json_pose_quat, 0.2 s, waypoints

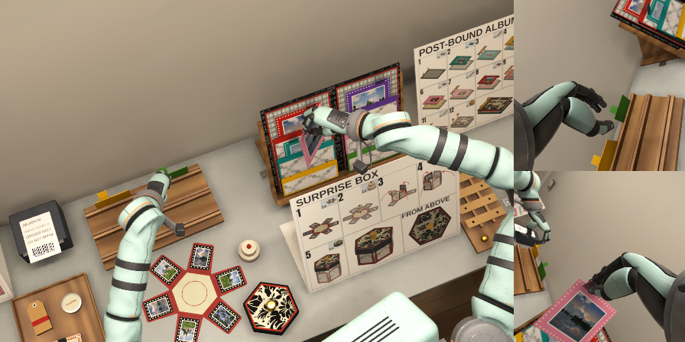R 616 -116 386, 34 29 -90, 71 54 44, 0, tips 12 33 104, 20 42 105, 5 42 105. L 664 214 228, 19 0 -98, -84 51 -16, 25, tips 13 -20 104, 20 -58 105, 5 -58 105. Base. Camera 11 247 1676, 39 -16 -91, -38 -93 0
{"right": {"position": [0.616, -0.116, 0.386], "rotation": [0.089, 0.430, 0.873, 0.210], "gripper": 0.000, "thumb": [0.012, 0.033, 0.104], "index": [0.020, 0.042, 0.105], "middle": [0.005, 0.042, 0.105]}, "left": {"position": [0.664, 0.214, 0.228], "rotation": [0.084, -0.492, 0.866, -0.047], "gripper": 0.025, "thumb": [0.013, -0.020, 0.104], "index": [0.020, -0.058, 0.105], "middle": [0.005, -0.058, 0.105]}, "base": [0.000, 0.000, 0.000]}

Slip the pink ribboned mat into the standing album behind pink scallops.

{"right": {"position": [0.641, -0.202, 0.352], "rotation": [0.112, 0.556, 0.802, 0.189], "thumb": [0.014, 0.043, 0.101], "index": [0.019, 0.037, 0.104], "middle": [0.005, 0.038, 0.103]}, "left": {"position": [0.698, 0.240, 0.192], "rotation": [0.147, -0.590, 0.794, -0.018], "gripper": 0.024, "thumb": [0.013, -0.021, 0.104]}, "base": [0.001, 0.000, 0.000]}
